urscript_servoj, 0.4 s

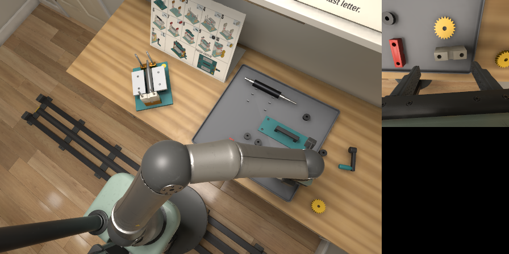R joints 17 33 -30 99 19 54 -60, 444 -332 110, -2 0 -100, 10 -99 -1, 89. Torso joints 469. Base. Camera 267 -207 958, 17 27 -95, 54 -83 -14
servoj([0.3001, 0.5758, -0.5173, 1.7265, 0.3277, 0.9431, -1.0501])
rq_move(48)
set_torso([0.469])
set_base([0.000, 0.000, 0.0000])

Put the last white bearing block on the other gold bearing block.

servoj([0.3357, 0.6169, -0.4946, 1.7144, 0.3613, 0.9012, -1.0751])
